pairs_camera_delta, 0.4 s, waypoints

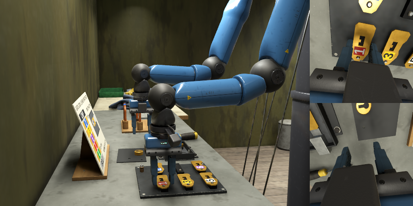R -51 107 1202, 1 99 15, -99 3 -11, 50. L 22 207 834, 1 99 15, 99 -3 12, 36. Base. Camera 356, -1 -99 -14

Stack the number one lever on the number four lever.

R: position x=+0 y=+0 z=+0 rotation rx=-0.3 ry=+0.1 rz=+0.0 | L: position x=+0 y=-10 z=+0 rotation rx=-0.3 ry=-0.5 rz=-0.2 grip=-11 | base forward=+0 left=+0 turn_left=+0.0
